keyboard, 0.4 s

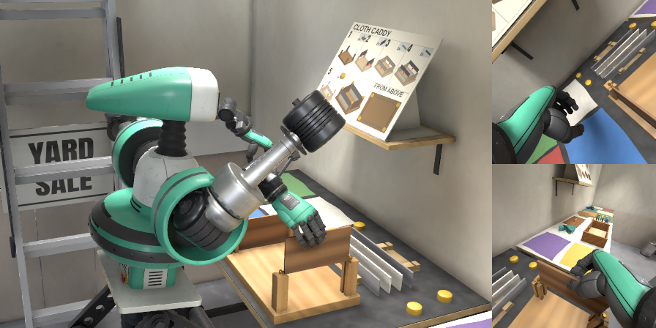R 186 647 1294, 47 87 15, 49 -12 -86, 0, tips 15 40 125, 21 56 125, 5 54 125, -12 52 122, -28 52 109. L 57 632 1717, 0 100 0, -97 0 -22, 30, tips 15 -25 125, 21 -70 126, 4 -70 125, -13 -69 121, -28 -72 109. Base. Camera 1660, 1 34 94, 100 -2 0

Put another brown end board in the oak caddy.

R> f6 s1
